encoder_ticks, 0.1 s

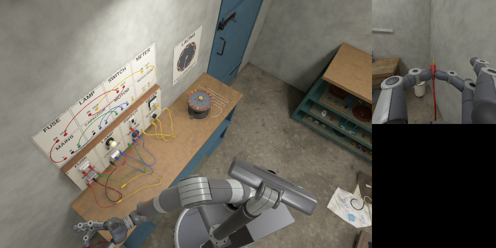R joints -89 37 -13 122 4 -89 132, 99 706 1217, -19 98 3, 98 19 -1, 5, tips 0 -16 159, 30 94 176, 0 12 161, -30 95 176. Torso joints 886. Base. Camera -119 443 2381, 47 -26 -85, -38 -92 7
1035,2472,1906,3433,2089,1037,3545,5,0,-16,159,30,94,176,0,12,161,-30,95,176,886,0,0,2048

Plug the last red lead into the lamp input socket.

1019,2438,1883,3475,2143,1107,3495,0,0,-5,152,30,93,177,0,-5,151,-30,95,176,886,0,0,2048
